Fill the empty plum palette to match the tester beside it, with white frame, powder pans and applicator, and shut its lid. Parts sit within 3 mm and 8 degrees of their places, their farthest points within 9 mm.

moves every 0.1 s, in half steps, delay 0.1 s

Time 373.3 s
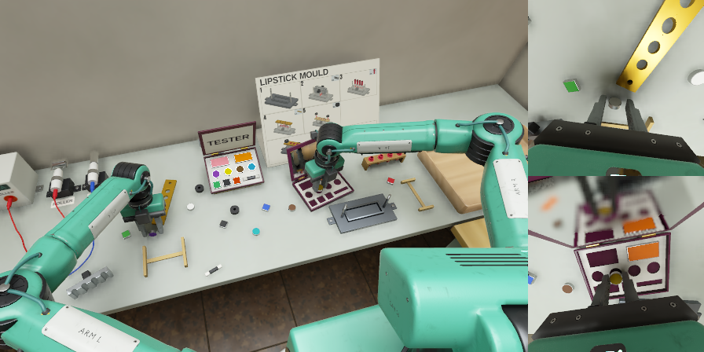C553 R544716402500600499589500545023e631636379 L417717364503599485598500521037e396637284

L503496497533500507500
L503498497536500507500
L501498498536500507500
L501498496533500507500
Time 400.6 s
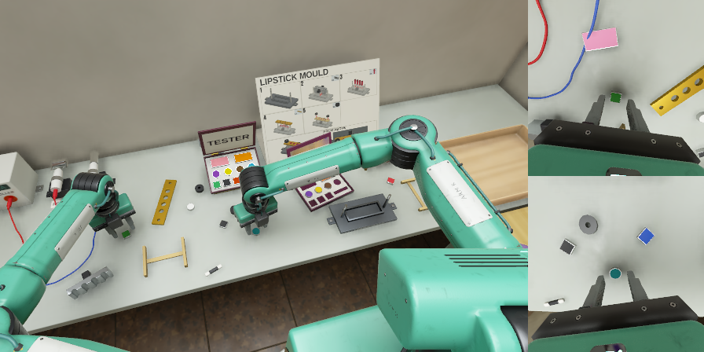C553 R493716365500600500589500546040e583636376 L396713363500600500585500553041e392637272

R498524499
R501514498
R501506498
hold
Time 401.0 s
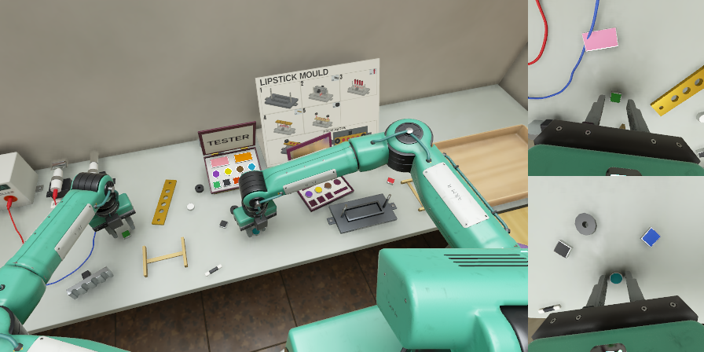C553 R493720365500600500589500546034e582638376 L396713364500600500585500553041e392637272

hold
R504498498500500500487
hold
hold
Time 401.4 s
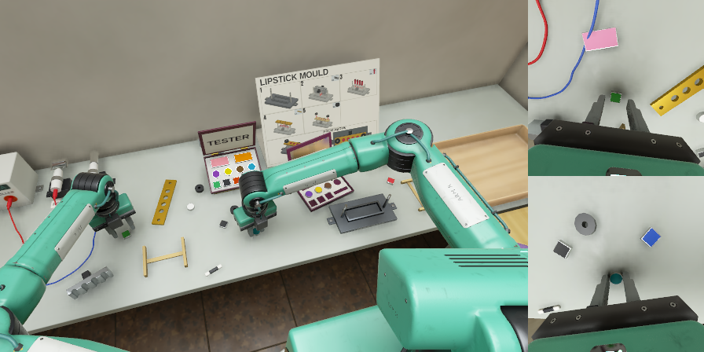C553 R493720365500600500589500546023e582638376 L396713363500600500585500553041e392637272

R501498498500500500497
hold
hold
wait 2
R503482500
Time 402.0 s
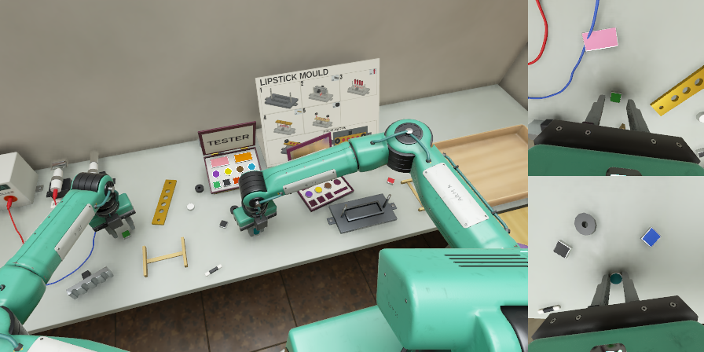C553 R493720365500600500589500546023e582638376 L396713363500600500585500553041e392637272

R509462502
R524440512
R542432525
R566440542
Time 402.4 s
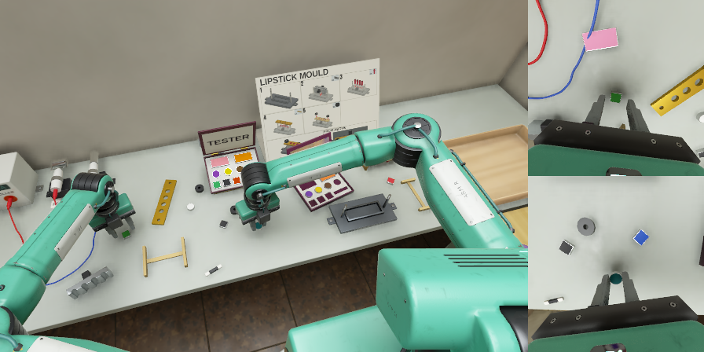C553 R497709368500600500589500546023e588632377 L396713363500600500585500553041e392637272

R584460552
R593480560
R594490563e589490506
R595496561
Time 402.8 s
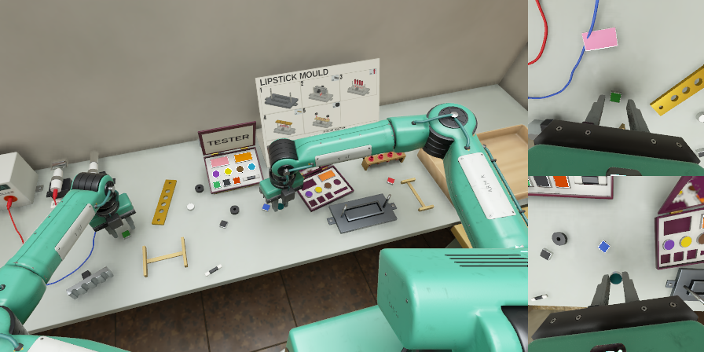C553 R515704380500600500589500545023e607629380 L396713364500600500585500553041e392637272

R596498563
R596500563
R596500563
R596500563e577502489
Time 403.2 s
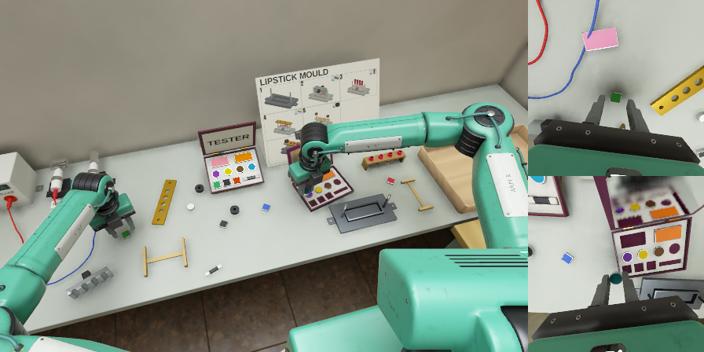C553 R536704394500600500589500546023e626630379 L396713364500600500585500553041e392637272

R595502561e571502487
R589512559503500500500e563512487
R582524555e554520488
R563538543e535524493
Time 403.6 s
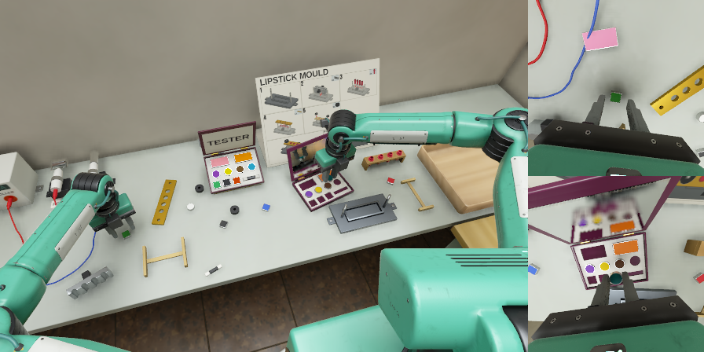C553 R554707406500600500589500546023e640632376 L396713363500600500585500553041e392636272

R543544526e518526497
R522538511e502520501
R507528504
R503512500
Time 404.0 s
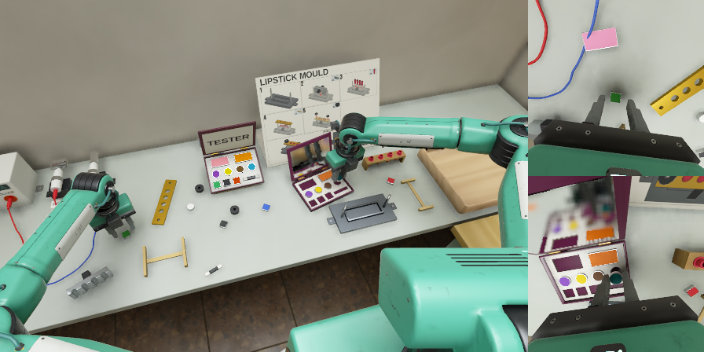C553 R560715410501600500589499546023e643635375 L396713363500600500585500553041e392637272

hold
hold
R501498498
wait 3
R503506497
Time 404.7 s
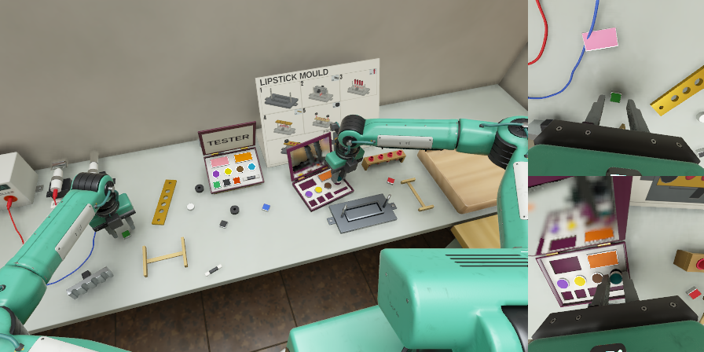C553 R560716410501600500589499546023e643636375 L396713364500600500585500553041e392637272

R501512498
R501512498
R501508498
R503508497
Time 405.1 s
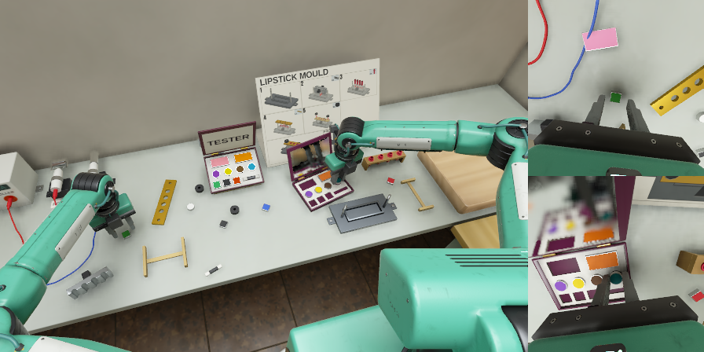C553 R560718410501600501589499546023e643637375 L396713364500600500585500553041e392637272

R503506497
R501504498
hold
hold
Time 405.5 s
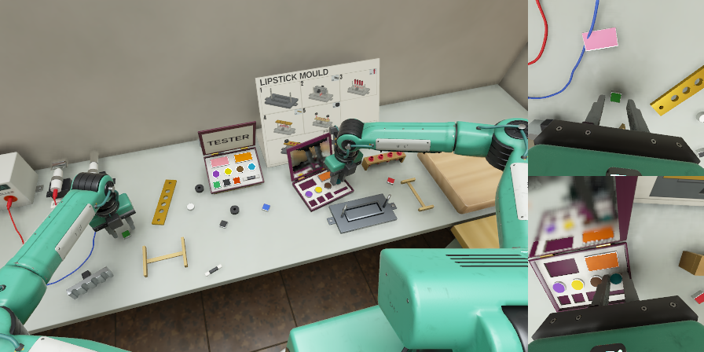C553 R560719410501600500589499546023e643637375 L396713363500600500585500553041e392637272

R501498498500500500504 L503510497499500502492
L503520497
L501522498e503502513
L501514498e502500510
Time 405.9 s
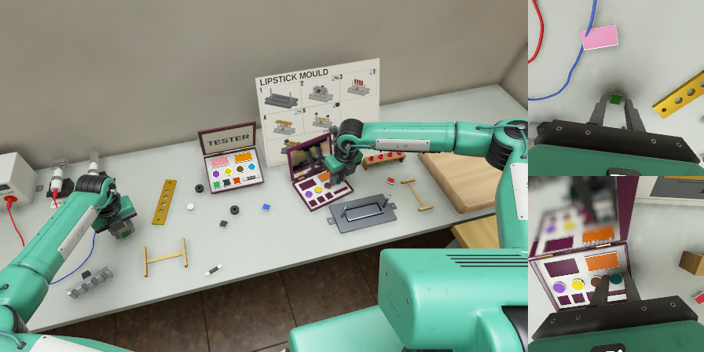C553 R560719410501600500589499546027e643637376 L396717363500600499585500553033e393637273

Le502498507
hold
L503496500
hold
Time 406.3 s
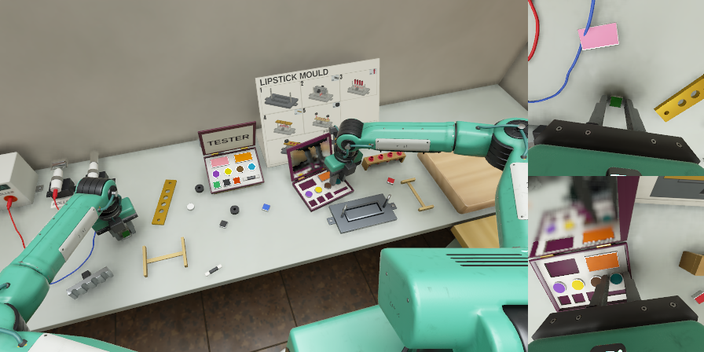C553 R560719410501600500589499546027e643637376 L396718363500600500585501553033e393637273

L501498498500500500486
hold
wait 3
L503496500502500501496
hold
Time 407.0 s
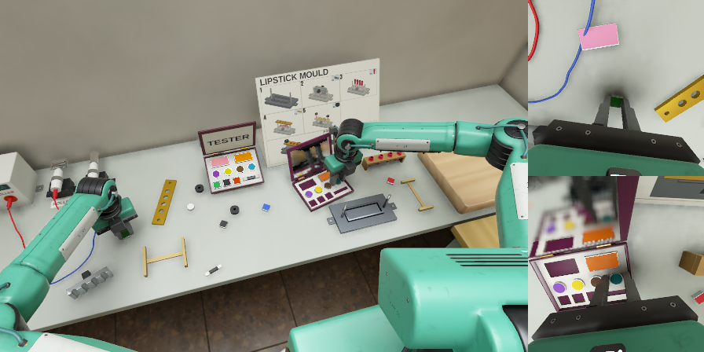C553 R560719410501600500589499546027e643637376 L396718363500600500585500553021e393637273

hold
hold
R503482497 L504480498
R500464494500500500513 L511462499
R493440481500498500500 L533446504499502502500
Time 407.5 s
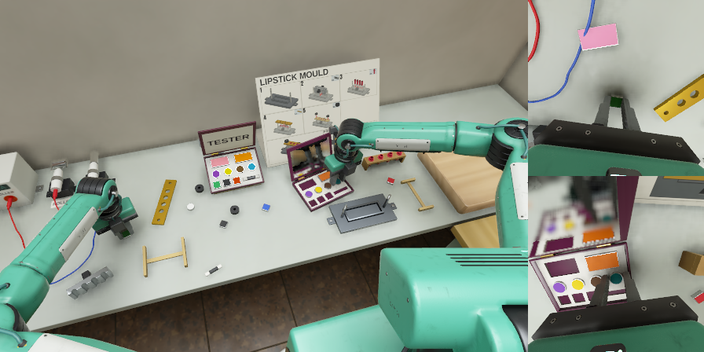C553 R560717410501600500589499546027e643636375 L396715364499600500585500553021e392636272

R484428460500496500500 L558442509
R469434437500492500500 L587452515
R460454417499492502500 L604470516497500503500e514478543
R455472405499492502500e472478505 L610486519497502503500e519480558
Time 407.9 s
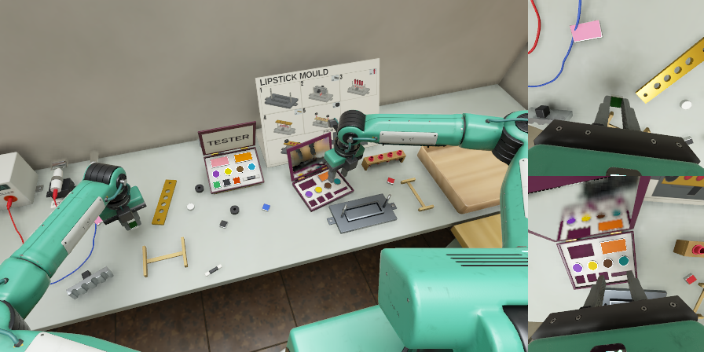C553 R555704400501600500587499549040e642630375 L410705366498600499585502552021e394632277

R454480399500490500500e466478506 L613494521497502503500e521484565
R461486394500490500500e465484507 L614498520497502503500e527488570
R468486392500490500500e466488506 L614498520497502503500e530488573
R476486391499490502500e466488506 L614496520499502502500e536488572
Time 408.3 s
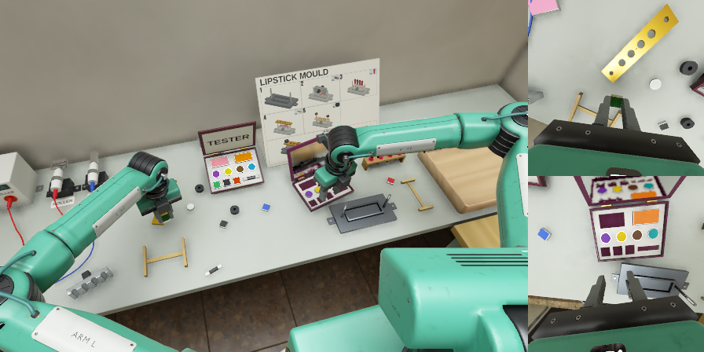C553 R545700379500600501584499555040e635625376 L433704370495600497586506551021e399629291

R480488390497490500500 L614496520499502502500
R486488392497492500500 L612498519497502503500
R490488397500492500500 L612500519499502504500
R495488412500492500500 L612498519499502504500
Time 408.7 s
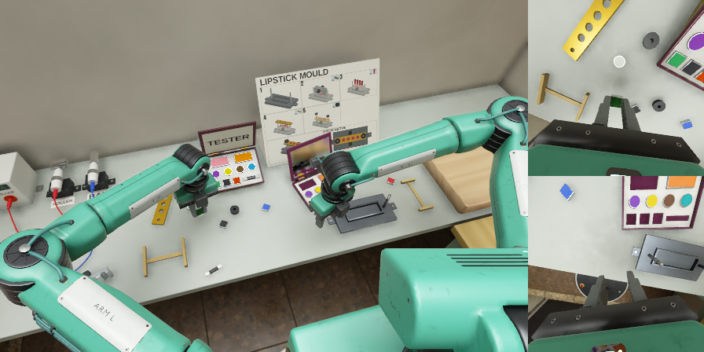C553 R541698356500600500580500560040e628622377 L457704375493600495586509550021e409627306

R497490429500494500500e470488501 L611496520497502503500e565490581
R498494449e479490500 L613498521497504503500e572488582
R500496466499498502500e489496501 L613498521499504504500
L612498519499502504500
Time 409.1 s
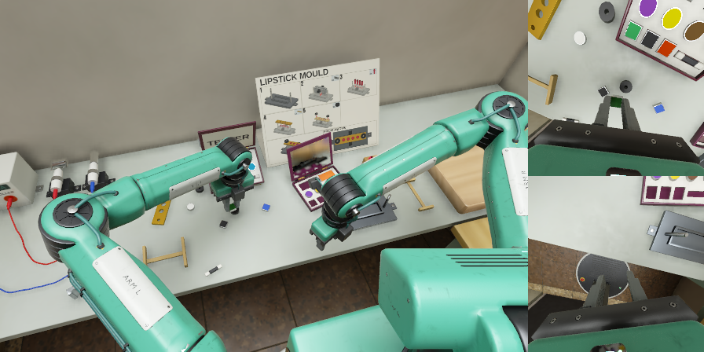C553 R539696343500600501578499563040e623620377 L481704379489599494587512548021e423625323

R502498494 L612498519497502503500
L612498519497502503500
L612498519
L610498519500502503500
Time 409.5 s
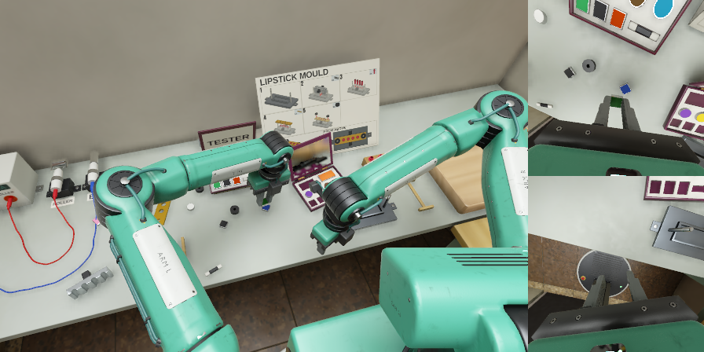C553 R540696342500600500577500563040e623620377 L505704383486599492587516546021e442626336

L610500519500502503500e598506548
L608506518499502504500e606508545
L599512515
L581524513499502502500
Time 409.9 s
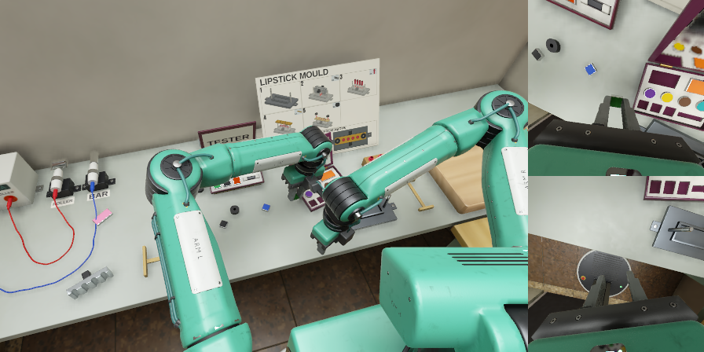C553 R540696342500600500577500563040e623620377 L528705387483598491587519545021e463628346

L558530509
L530530504
L510524501
L501514498500500500500
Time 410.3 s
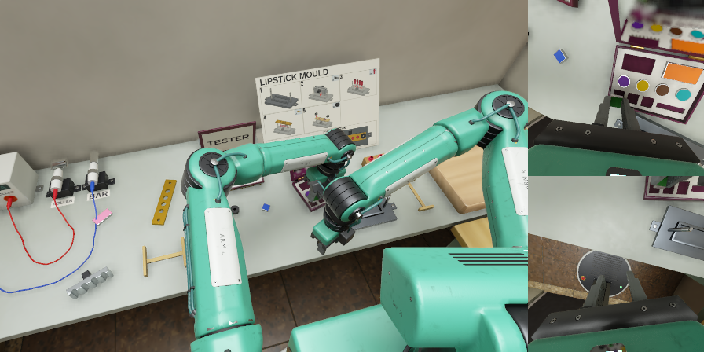C553 R540696342499600500577500563040e623620377 L538711390483598491587520545021e471632348

hold
hold
hold
hold
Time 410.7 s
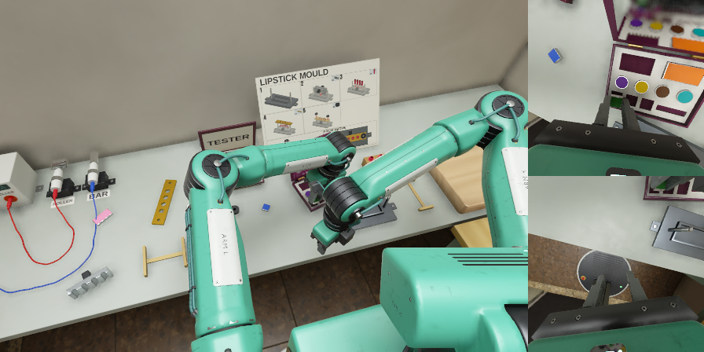C553 R540696342500600500577500563040e623620377 L539713390483598490587520545021e471633348

hold
hold
R495500496 L495498496
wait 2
R498498499
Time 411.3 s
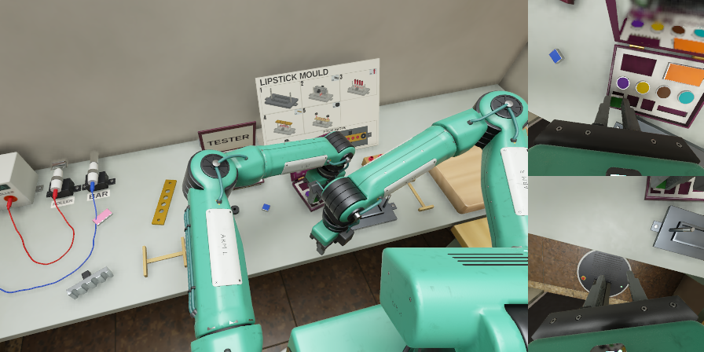C553 R539696342500600500577500563040e622620377 L538713389483598490587520545021e471633348

hold
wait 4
L498504499
L497510497
L498512496
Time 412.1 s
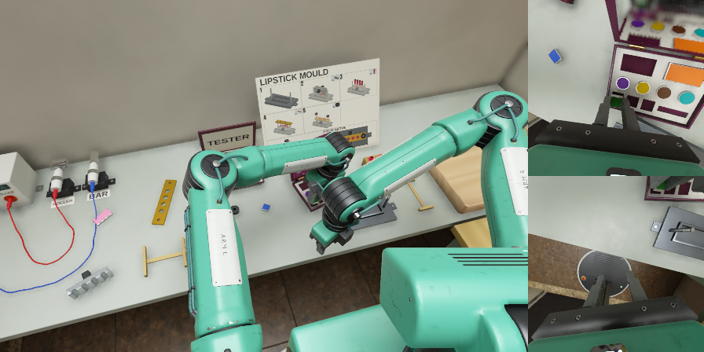C553 R539696342499600500577500563040e622620377 L538714389483598490587520545021e471634348

L500510497
L501508498
L498506499
L498502499
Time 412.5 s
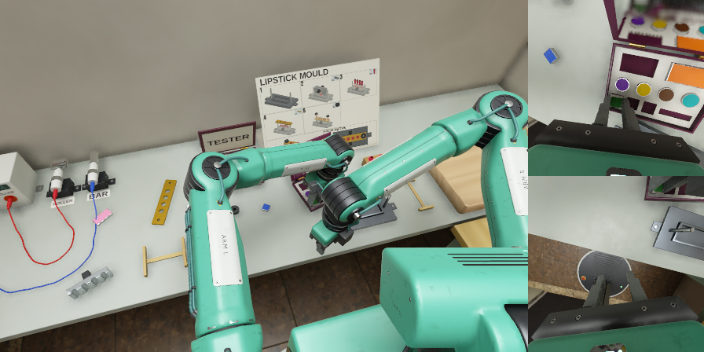C553 R539696342499600500577500563040e622620377 L538716389483598490587520545021e471635348

hold
hold
L500498497500500500510
L500498497500500500504
hold
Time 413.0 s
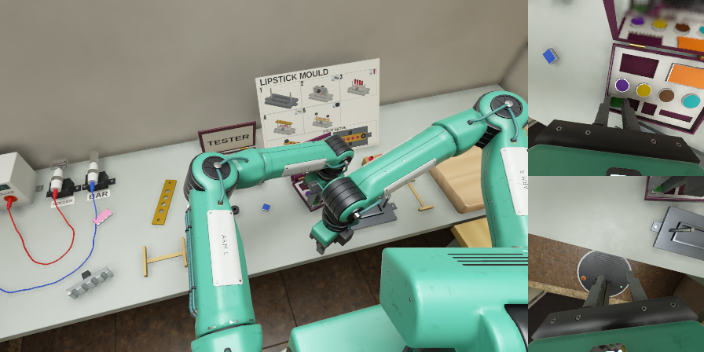C553 R539696342499600500577500563040e622620377 L538716389483598490587520545031e471635349

hold
hold
hold
L500482500
L497464500500496500515
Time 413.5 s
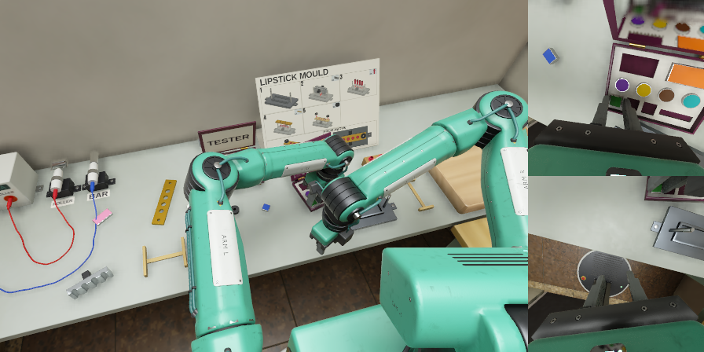C553 R539696342500600500577500563040e622620377 L538715389483598490587520544025e471634348

L472448502501488498500
L440444500501480498500
L409458497501474498500
R494498498 L392478495501470498500e412480468
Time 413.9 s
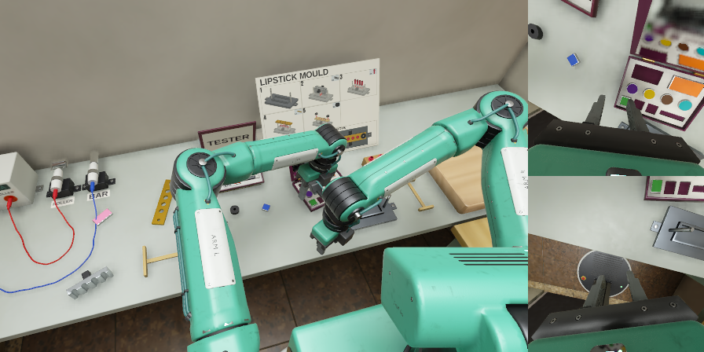C553 R539696342499600500577500563040e622620377 L527705390485598489581519556040e460628345

R485500503 L385492495503468497500e409486463
R471502510 L384496492503466497500
R449502517500494500500 L384498492501464498500
R428502526500490500500 L384500492503460500500
